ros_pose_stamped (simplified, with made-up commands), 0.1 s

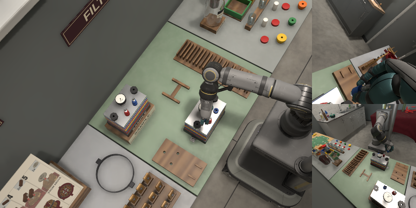R 383 266 1011, 1 0 -100, -30 95 0, 11, tips 12 30 106, 19 54 106, 3 52 106. Base. Camera 220 682 2215, 28 -28 -92, -83 -56 -8
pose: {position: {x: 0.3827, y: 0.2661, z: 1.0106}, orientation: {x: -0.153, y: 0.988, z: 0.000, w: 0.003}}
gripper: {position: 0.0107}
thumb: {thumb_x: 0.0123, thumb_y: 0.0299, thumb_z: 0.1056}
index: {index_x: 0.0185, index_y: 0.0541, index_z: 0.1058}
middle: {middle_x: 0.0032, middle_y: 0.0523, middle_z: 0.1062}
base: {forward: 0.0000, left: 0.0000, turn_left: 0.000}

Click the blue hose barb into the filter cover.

pose: {position: {x: 0.3731, y: 0.1976, z: 0.9862}, orientation: {x: -0.256, y: 0.967, z: 0.001, w: -0.001}}
gripper: {position: 0.0000}
thumb: {thumb_x: 0.0115, thumb_y: 0.0413, thumb_z: 0.1023}
index: {index_x: 0.0180, index_y: 0.0493, index_z: 0.1044}
middle: {middle_x: 0.0037, middle_y: 0.0453, middle_z: 0.1033}
base: {forward: 0.0001, left: 0.0002, turn_left: 0.000}
